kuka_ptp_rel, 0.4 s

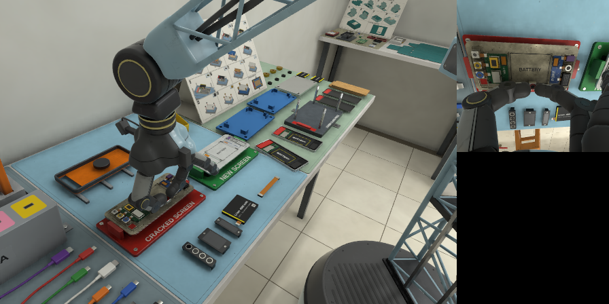R joints -37 72 -47 86 56 52 102, 788 81 846, -5 -8 -100, -63 -77 9, 5, tips 0 -16 158, 30 119 161, 0 13 161, -30 119 162. Torso joints 625. Camera 740 553 1285, -12 -82 -56, -99 8 10

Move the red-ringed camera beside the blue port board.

PTP_REL {A1 0.10, A2 0.15, A3 0.14, A4 -0.07, A5 0.07, A6 -0.15, A7 -0.04}
GRIP(2.5)
